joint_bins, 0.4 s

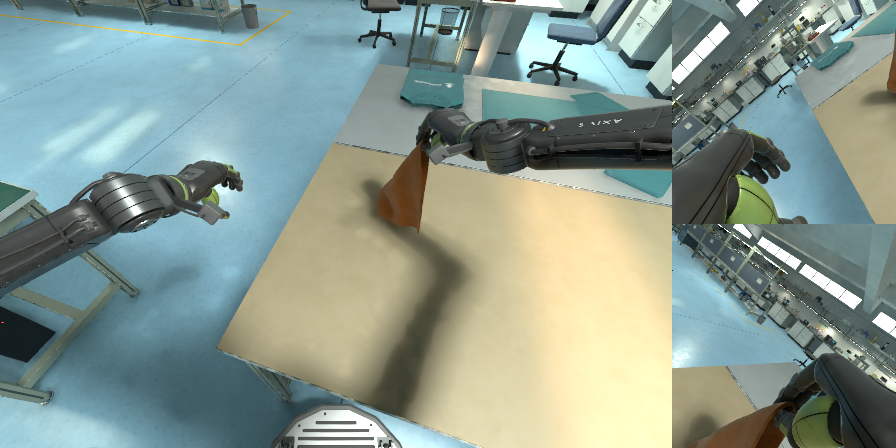R joints 117 41 -139 98 7 -24 114, 644 -197 1063, 46 14 -87, 84 24 48, 0, tips 16 48 121, 20 58 126, 4 54 124, -13 50 122, -27 53 109. L joints 51 64 -57 122 35 -53 49, 519 223 1018, 33 -8 -94, -91 24 -33, 50, tips 15 -15 125, 21 -79 125, 4 -80 126, -13 -80 121, -27 -82 109. Torso joints 475. Base. Head 0 50. Camera 101 0 1439, 64 0 -77, 0 -100 0

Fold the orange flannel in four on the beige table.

164 124 115 156 191 118 92 0 128 128 128 128 128 128 128 128 128 128 128 128 128 128 128 128 128 128 128 128 128 128 132 128 128 128 128 128 128 128 128 128 128 128 128 128 128 128 128 128 128 128 128 128
